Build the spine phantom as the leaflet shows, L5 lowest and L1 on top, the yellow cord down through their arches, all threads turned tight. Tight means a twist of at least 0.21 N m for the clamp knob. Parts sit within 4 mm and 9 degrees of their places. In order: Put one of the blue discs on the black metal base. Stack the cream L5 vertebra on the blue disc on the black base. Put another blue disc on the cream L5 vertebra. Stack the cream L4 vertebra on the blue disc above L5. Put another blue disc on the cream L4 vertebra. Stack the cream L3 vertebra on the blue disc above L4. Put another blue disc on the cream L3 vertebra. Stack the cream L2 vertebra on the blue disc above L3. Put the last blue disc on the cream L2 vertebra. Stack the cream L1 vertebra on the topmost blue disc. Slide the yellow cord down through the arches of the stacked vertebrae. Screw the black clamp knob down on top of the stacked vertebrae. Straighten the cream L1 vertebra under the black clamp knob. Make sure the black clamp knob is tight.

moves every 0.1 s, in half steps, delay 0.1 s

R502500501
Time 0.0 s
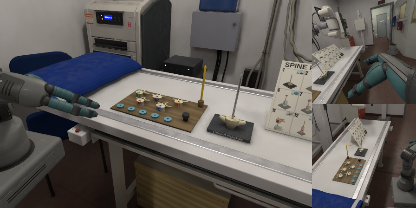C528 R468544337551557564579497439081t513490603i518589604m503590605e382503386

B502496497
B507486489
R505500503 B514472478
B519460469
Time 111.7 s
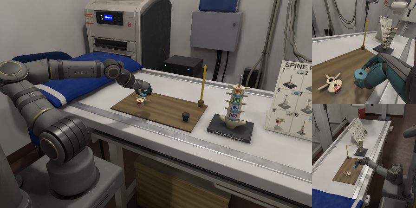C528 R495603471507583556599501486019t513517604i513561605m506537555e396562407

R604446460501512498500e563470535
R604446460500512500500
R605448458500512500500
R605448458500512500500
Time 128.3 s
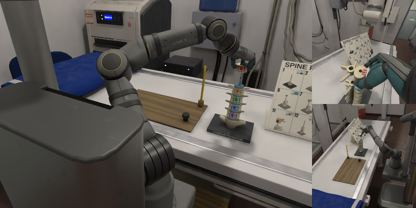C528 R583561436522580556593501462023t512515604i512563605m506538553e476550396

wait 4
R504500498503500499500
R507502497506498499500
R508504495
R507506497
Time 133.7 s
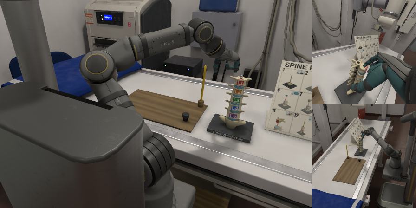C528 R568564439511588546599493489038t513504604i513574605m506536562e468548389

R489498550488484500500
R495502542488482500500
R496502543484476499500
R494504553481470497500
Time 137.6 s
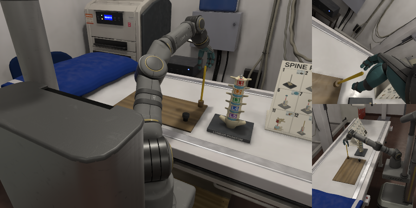C528 R562576486500600500582500557043t513507604i520561605m506563605e501556407

Rt500511500i500498500m500497500
Rt500501500i500496500m500498500
Rt500500499i500498500m500499500
Rt500504500i500494500m500495500
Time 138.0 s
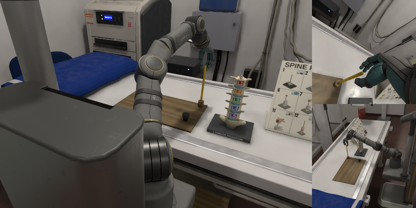C528 R562577486500600500582500557026t513519605i520557605m506557605e501556407

R501502498t500505500i500494500
Ri500494500m500495500
Rt500505500i500494500m500495500
Rt500505500i500494500m500495500
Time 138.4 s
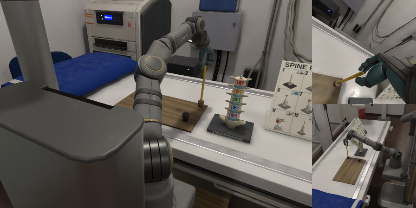C528 R562577486500600500582500557017t513522604i520550606m506553605e501556407

Ri500494500m500495500
Rt500505500i500494499m500495500
Rt500505500m500495500
Rt500505500m500495500
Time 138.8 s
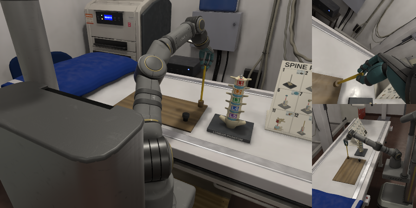C528 R562577486500600500582500557006t513527604i521544606m506547605e501556407

Rt500503499i499498500m499498499
Rt501507497i498497499m499497497
R502498501t501508497
R502490501e498494503
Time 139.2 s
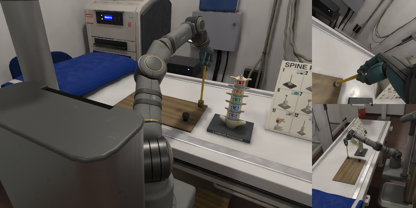C528 R562577486500600500582500557003t513528605i520542605m505545605e501556407

R501478498t500508498i499496498m500495498e498482503
R501464498t500507498e497466501
R501450498e503456499
R503438499e508450498
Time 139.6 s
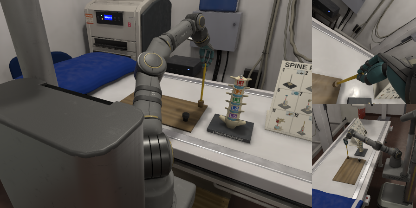C528 R562573486500600500582500557002t513529604i520541605m505545605e500553408

R503440499e507450500
R501444498e506450499
R500452500t500508498e500452500
R500454500e498452499
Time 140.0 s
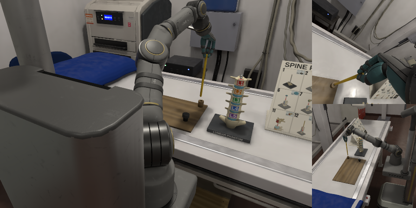C528 R562562486500600500582500557002t513529604i520541605m505545605e502544408

R503454499e497452501
R503450499t500509497i499496499e500450500
R503450499e500450500
R501448498e500450500
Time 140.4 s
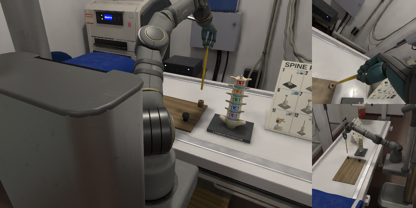C528 R562553486500600500582500557002t513529604i520541605m505545605e502534408

R501450498e498452499
R501452498m499494497e498452499
R503452499e500452500
R503454499t500509497e497452501
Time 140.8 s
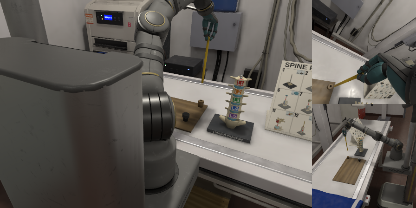C528 R562544486500600500582500557001t513530604i520541605m505545605e502525408

R501460498e492452502
R500472500e490462501
Re496480500
Rm500493497
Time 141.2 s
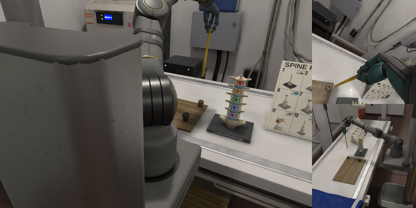C528 R562536486500600500582500557000t513530604i520540605m505545605e501516408

Rt499509497
hold
hold
R505494492
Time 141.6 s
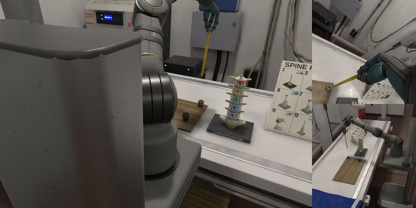C528 R562536486500600500582500557000t513530604i520540605m505545606e500515408

R511488483500502500500
R520478468501506498500
R527470453501510498500
R537460438501514498500
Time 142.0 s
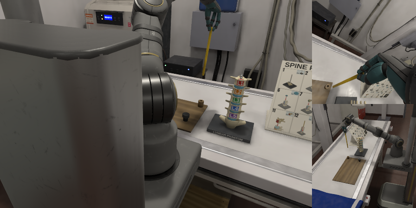C528 R564534483500600500583500556000t512530604i520540605m505545606e500514407

R543452428501516498500
R548448421501518498500
R549448420501518498500
R549452420501518498500e504482483
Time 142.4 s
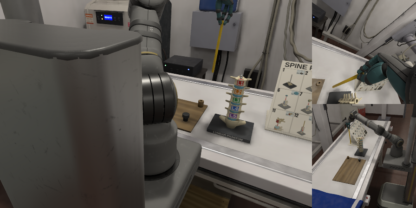C528 R571526471501600501588498548000t512530604i520540605m505545606e499509403

R550460418499518497500
R550474418499518497500
R549486420501518498500
R541498431501514498500
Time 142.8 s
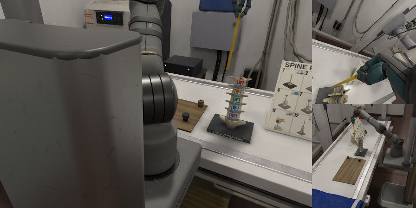C528 R581518455503600502593497537000t512530604i520540605m505545606e499505399

R532504447501510498500
R520506468499506497500
R512504481498504499500
hold
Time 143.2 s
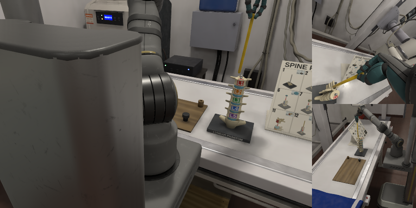C528 R587519444504600502595495530000t512530604i520540605m505545606e498503397

hold
hold
Ri499498499m500492496
hold
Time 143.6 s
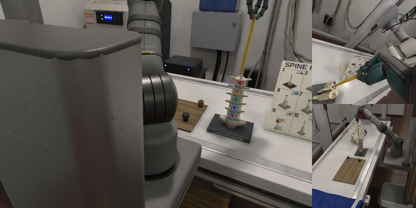C528 R588519444504600501596495529000t512530604i520540605m505545606e498503397

hold
hold
hold
hold
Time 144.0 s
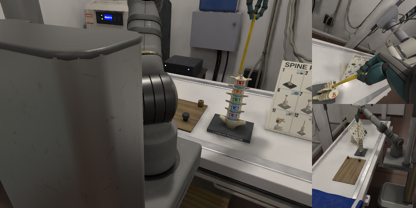C528 R587519444504600501596495529001t512530604i520541605m506545606e498503397

R500502500499500497500
R500504500498500496500
R498506499498500496500
R500508500498500496500
R500512500
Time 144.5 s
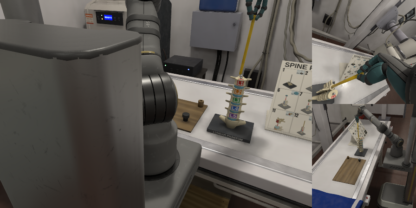C528 R587520444506600500595494529001t512530604i520541605m506545606e497503397

R500516500
R502512501
R502508501
hold
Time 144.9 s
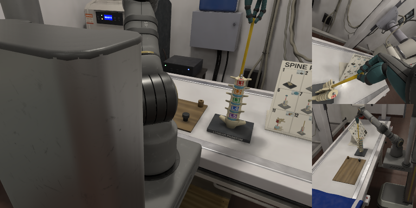C528 R587522444507600500595493529001t512530604i520541605m506545606e495504398

hold
hold
hold
hold
R501510498i500499500m498491495
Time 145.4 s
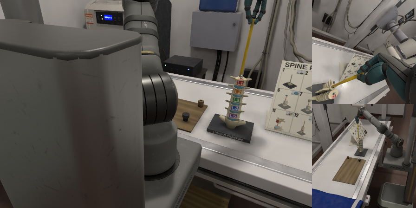C528 R587522444507600500595493529001t512530604i520541605m506545606e495504398

R501520498
R500530500
R502536501e487512509
R502550501t499505499m500494497
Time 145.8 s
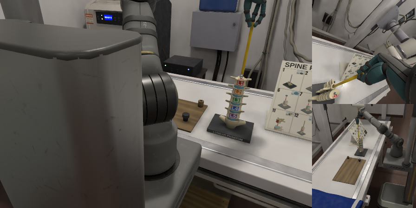C528 R587526444507600500595493529000t513530604i520541605m504545605e494504398

R503562499
R501572498
R501578498t499506498
R501582498
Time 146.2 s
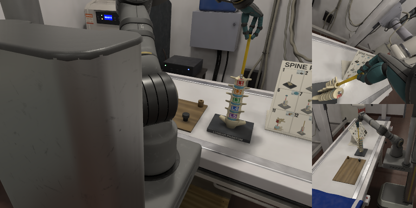C528 R587537444507600500595493529001t512529604i520541605m504545605e490506399

R503584499
R504582498e491518513
R504578498
R501570498
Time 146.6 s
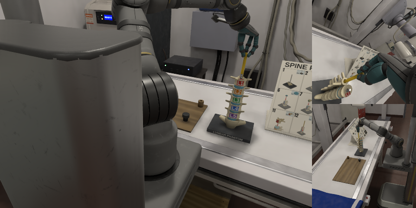C528 R587553444507600500595493529001t512530604i520541605m504545605e488509401

R501560498
R501552498
R503544499
R500530500
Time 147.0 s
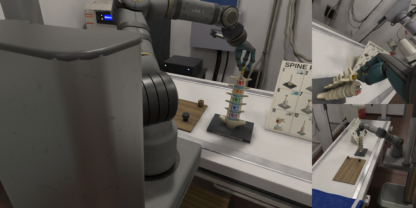C528 R587565443507600500595493529001t512530604i520541605m504545605e488511403

R500516500
R500506500
R503502499
hold
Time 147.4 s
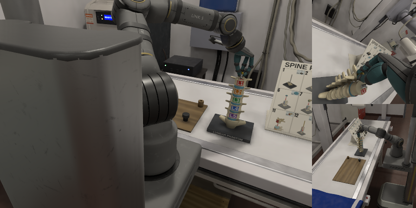C528 R587569443507600500595493529001t512530604i520541605m504545605e488512404

hold
hold
R500498500t499503499m500497498
R500496500t501500500i500501500m500499500
R501492498t500499500m500501500
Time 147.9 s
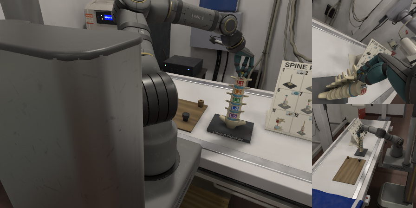C528 R587569443507600500595493529001t512529604i520541605m504545605e488512404

R503488499t500498500i500502501m500502500
R503480499t500498500i500504501m500502500
R500472500t500497500i502508502m500503500
R497462501t500492500i501516501m500509500
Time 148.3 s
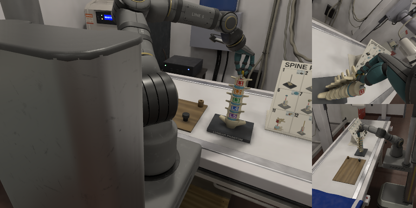C528 R587567443507600500595493529004t512527604i519540605m504547606e488511403

R492456502t500487500i501521500m500514500
R489468502500494500500t500484500i500521499m501517500
R486484503500488500500t500484500i500519499m501517500
R472502506499478502500t500490500e488478478
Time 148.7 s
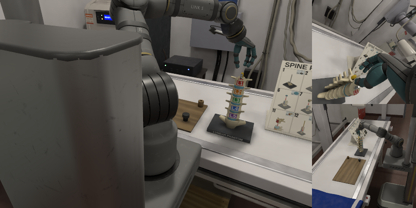C528 R586560444508600500595493530032t512515605i520559606m505561606e487510401

R459512509499470502500t500496500e484472469
R446518511499464502500
R442522513499460502500
R439530513499460502500
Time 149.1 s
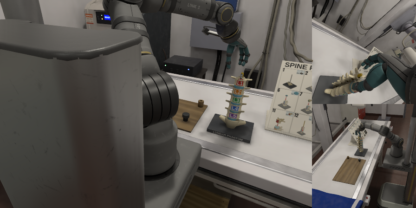C528 R579562445507600501588494547053t512506605i520571605m505572606e485504396

R440536512499460502500
R446538511499464502500
R456536510499468502500
R466532509499474502500
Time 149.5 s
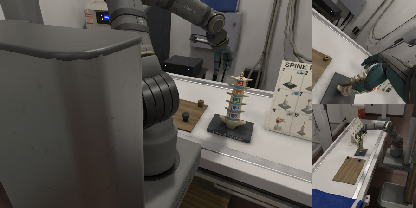C528 R567568448506600502573494568053t512506605i520571605m505572606e486497386

R474528507498476503500
R475530506498472503500
R472536506499466502500
R468542506499460502500
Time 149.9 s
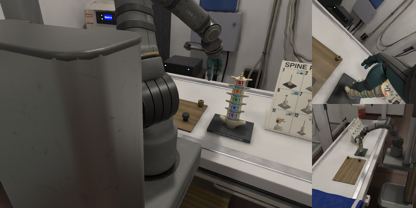C528 R561574449504600501560496580053t512506605i520571605m505572606e492493381

R465544506499460502500
R467548507499460502500e533502507
R466552509499458502500
R466556509499458502500
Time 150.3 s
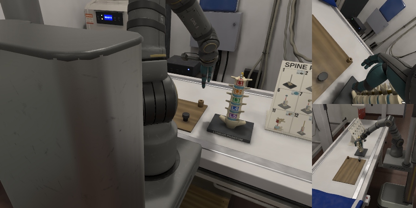C528 R554583450503600502538497593053t512506605i520571605m505572606e501491379

R467556507499458502500
R467556507499458502500
R470554507499458502500
R471552505499460502500
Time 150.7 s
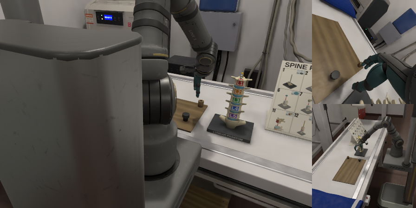C528 R548593452502600501511498599053t512506605i520571605m505572606e505494385

R473546504499462502500
R479538503499466502500
R486530503499472502500
R486530503499478502500
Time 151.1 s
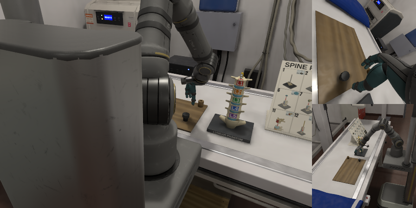C528 R542602453501600501486499599053t512506605i520571605m505572606e507499392

R485534502499482502500
R486538500500482500500e502526527
R488538500500484500500
R491528499500488500500
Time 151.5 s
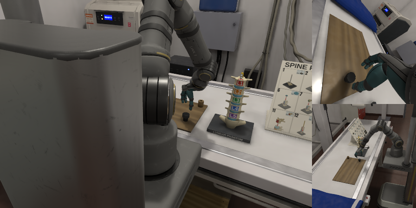C528 R539609453500600500473500596053t512506605i520571605m505572606e508504397

R496514500499492502500
hold
hold
hold
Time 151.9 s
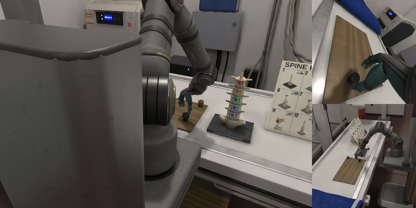C528 R538613453500600500467500594053t512506605i520571605m505572606e509506400

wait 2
R501510498
R504522498
R504532498501500498500
R504536498
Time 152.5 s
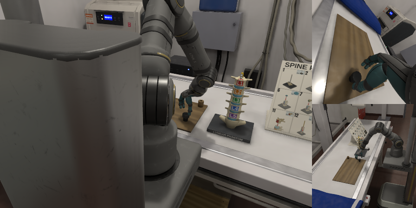C528 R538615453500600500467500594053t512506605i520571605m505572606e509508401

R502528497
R504516498
R503506499
hold
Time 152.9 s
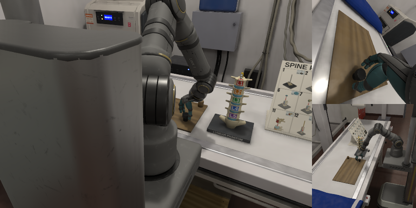C528 R539620453500600500467500594053t512506605i520571605m505572606e511511403

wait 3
R500500500t500503500i500497500m500497500
R500502500499500502500t500509500i500492500m500491500
Rt500512500i500488500m500488500
Rt500511500i500488500m500487500
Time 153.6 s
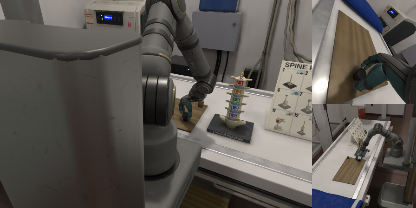C528 R539621453500600500467500594043t512511605i520566605m505566606e511511403

Rt500511500i500487500m500487500
Rt500510500i500494500m500494500
Rt500500499m500498499
R503494499t501507498i499498499m500496498
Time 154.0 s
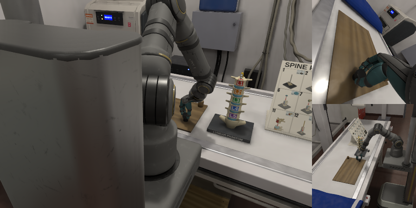C528 R539621453500600500467500594026t512518605i521555606m505557607e511511404

R503484499t502513496i498494498m500492496
R509462496500498500500t502518495i498493497m500491496
R519440493500494500500i499493498
R535422487500488500500
